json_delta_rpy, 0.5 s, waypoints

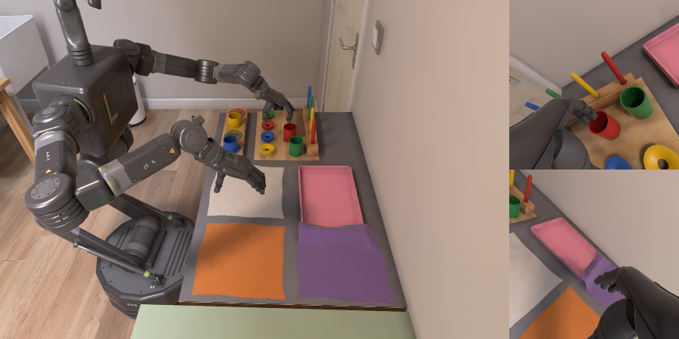R 531 -262 212, 0 0 -100, 97 26 0, 96, tips 15 -12 123, 21 106 124, 4 106 125, -13 107 122, -28 104 102. L 589 212 114, -1 0 -100, -95 -32 1, 77, tips 15 -1 124, 24 -93 125, 6 -93 125, -10 -40 66, -21 -39 60. Base. Camera 696 -934 891, -13 73 -67, 99 14 -4

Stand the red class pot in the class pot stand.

{"right": {"position": {"x": -0.1, "y": -0.3, "z": -0.1}, "thumb": {"thumb_x": -0.1, "thumb_y": 0.1, "thumb_z": 0.0}, "index": {"index_x": 0.0, "index_y": -0.1, "index_z": 0.0}, "middle": {"middle_x": 0.0, "middle_y": -0.1, "middle_z": 0.0}, "ring": {"ring_x": 0.0, "ring_y": -0.1, "ring_z": 0.0}, "little": {"little_x": 0.0, "little_y": -0.1, "little_z": 0.1}}, "left": {"position": {"x": 50.5, "y": 21.0, "z": -12.5}, "rotation": {"roll": 0.0, "pitch": -0.4, "yaw": 1.4}, "thumb": {"thumb_x": -0.1, "thumb_y": -0.2, "thumb_z": 0.0}, "index": {"index_x": 0.0, "index_y": -0.2, "index_z": 0.0}, "middle": {"middle_x": -0.1, "middle_y": 0.4, "middle_z": 0.0}, "little": {"little_x": 0.2, "little_y": 0.0, "little_z": 0.1}}, "base": {"forward": 0.0, "left": -0.2, "turn_left": 0.0}}
